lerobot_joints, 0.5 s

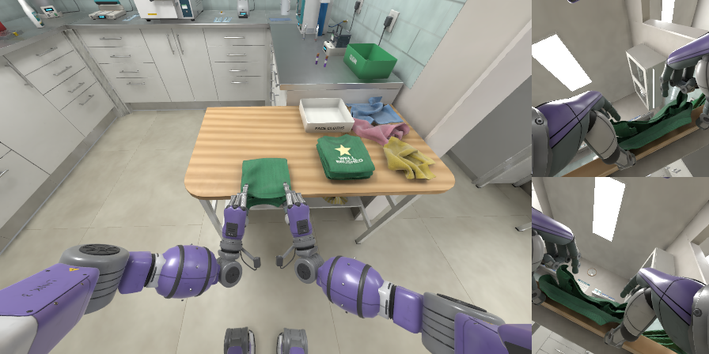R joints 39 29 -71 81 -111 -71 141, 475 -64 816, 95 24 -21, 21 1 98, 46, tips 15 5 125, 15 88 126, 7 44 73, -10 40 65. L joints 59 28 -106 81 -85 -94 135, 470 62 816, 96 -18 -20, -21 -1 -98, 43, tips 15 -7 125, 15 -87 126, 6 -43 73, -10 -40 65. Torso joints 435. Base. Head 0 52. Camera 160 0 1311, 62 0 -78, 0 -100 0
{"right_j1.pos": 39.0, "right_j2.pos": 29.1, "right_j3.pos": -71.3, "right_j4.pos": 80.6, "right_j5.pos": -110.6, "right_j6.pos": -71.0, "right_j7.pos": 141.1, "right_grip.pos": 48, "right_thumb_x.pos": 15.0, "right_thumb_y.pos": 5.0, "right_thumb_z.pos": 124.8, "right_index_x.pos": 15.2, "right_index_y.pos": 87.6, "right_index_z.pos": 125.7, "right_middle_x.pos": 6.5, "right_middle_y.pos": 43.8, "right_middle_z.pos": 72.9, "right_ring_x.pos": -9.9, "right_ring_y.pos": 40.2, "right_ring_z.pos": 65.1, "left_j1.pos": 59.5, "left_j2.pos": 27.7, "left_j3.pos": -105.7, "left_j4.pos": 80.6, "left_j5.pos": -85.4, "left_j6.pos": -94.0, "left_j7.pos": 135.0, "left_grip.pos": 45, "left_thumb_x.pos": 15.0, "left_thumb_y.pos": -7.4, "left_thumb_z.pos": 124.7, "left_index_x.pos": 15.3, "left_index_y.pos": -87.4, "left_index_z.pos": 126.2, "left_middle_x.pos": 6.5, "left_middle_y.pos": -43.2, "left_middle_z.pos": 73.2, "left_ring_x.pos": -9.9, "left_ring_y.pos": -40.3, "left_ring_z.pos": 65.0, "t1.pos": 435.1, "forward.pos": 0.0, "left.pos": 0.0, "turn_left.pos": 0.0, "pan.pos": -0.1, "tilt.pos": 51.7}

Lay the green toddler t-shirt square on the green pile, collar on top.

{"right_j1.pos": 39.4, "right_j2.pos": 29.7, "right_j3.pos": -70.9, "right_j4.pos": 82.2, "right_j5.pos": -109.9, "right_j6.pos": -69.9, "right_j7.pos": 140.2, "right_grip.pos": 40, "right_thumb_x.pos": 15.0, "right_thumb_y.pos": 9.8, "right_thumb_z.pos": 124.8, "right_index_x.pos": 15.2, "right_index_y.pos": 81.0, "right_index_z.pos": 125.7, "right_middle_x.pos": 6.5, "right_middle_y.pos": 43.8, "right_middle_z.pos": 74.7, "right_ring_x.pos": -9.9, "right_ring_y.pos": 40.1, "right_ring_z.pos": 66.8, "left_j1.pos": 60.3, "left_j2.pos": 28.6, "left_j3.pos": -105.3, "left_j4.pos": 82.3, "left_j5.pos": -85.2, "left_j6.pos": -93.2, "left_j7.pos": 134.2, "left_grip.pos": 38, "left_thumb_x.pos": 14.8, "left_thumb_y.pos": -13.0, "left_thumb_z.pos": 124.6, "left_index_x.pos": 15.2, "left_index_y.pos": -84.0, "left_index_z.pos": 126.0, "left_middle_x.pos": 6.5, "left_middle_y.pos": -43.9, "left_middle_z.pos": 74.7, "left_ring_x.pos": -9.9, "left_ring_y.pos": -40.3, "left_ring_z.pos": 66.4, "t1.pos": 435.1, "forward.pos": 0.0, "left.pos": 0.0, "turn_left.pos": 0.0, "pan.pos": -0.1, "tilt.pos": 51.7}
